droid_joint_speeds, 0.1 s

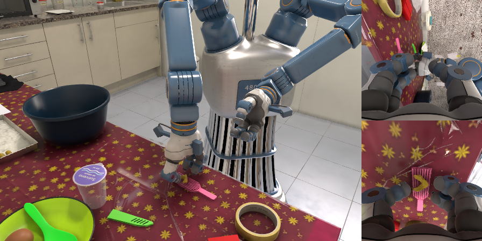R joints 23 63 5 65 -33 45 -133, 585 -353 31, 7 -1 -100, -68 73 -6, 33, tips 0 -29 108, 15 27 109, -15 27 109. L joints 7 84 34 100 -21 -46 127, 545 -203 128, 68 -70 -22, 15 -17 97, 22, tips 0 23 116, 15 -22 117, -15 -21 117. Torso joints 129. Camera 1105 -419 466, -87 10 -48, 12 99 -1

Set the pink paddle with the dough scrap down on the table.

[-0.07, -0.54, 0.02, 0.53, 0.01, 0.05, 0.10, 0.70, 0.000, 0.000, 0.000, 0.000, 0.000, 0.000, 0.000, 0.000, 0.000, 0.00, 0.00, 0.00, 0.00, 0.00, 0.00, 0.00, 0.81, 0.000, 0.000, 0.000, 0.000, 0.000, 0.000, 0.000, 0.000, 0.000, 0.000]
